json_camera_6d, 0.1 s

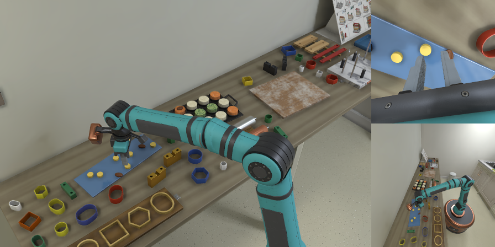R -230 137 1496, 0 74 67, -8 67 -74, 26. Camera 1181, 0 -74 -67
{"arm": {"position": [-0.230, 0.137, 1.496], "rotation": [0.997, 0.054, -0.063, -0.083, 0.672, -0.736], "gripper": 0.026}}

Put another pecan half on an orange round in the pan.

{"arm": {"position": [-0.260, 0.175, 1.495], "rotation": [0.986, 0.115, -0.118, -0.165, 0.662, -0.732], "gripper": 0.026}}
